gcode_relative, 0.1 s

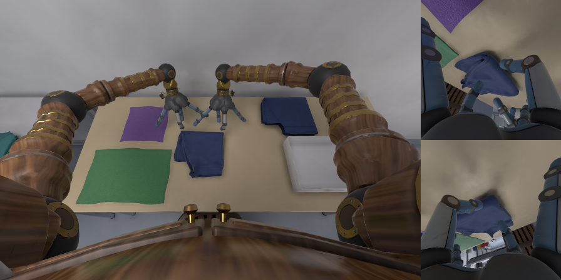R 627 -76 897, -39 3 -92, -91 -16 38, 56, tips 0 -38 177, 140 0 163, 0 37 177, -144 0 159. L 646 142 895, -36 -13 -92, 92 9 -37, 61, tips 0 41 179, 142 0 161, 0 -40 178, -146 0 158. Base. Camera 104 -2 1705, 46 -2 -89, -3 -100 0

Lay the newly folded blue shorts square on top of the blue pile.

T1 G91 G1 X-3.0 Y1.4 Z-3.2 A0.0 B0.0 C0.0 S53.9
T1 M100 (index) -1.3 0.0 1.2
T2 G91 G1 X-3.7 Y-2.5 Z-2.6 A0.0 B0.0 C0.0 S49.0
T2 M100 (thumb) 0.0 1.5 0.6
T2 M100 (index) 0.9 -0.1 -0.5
T2 M100 (middle) 0.0 -2.1 0.5
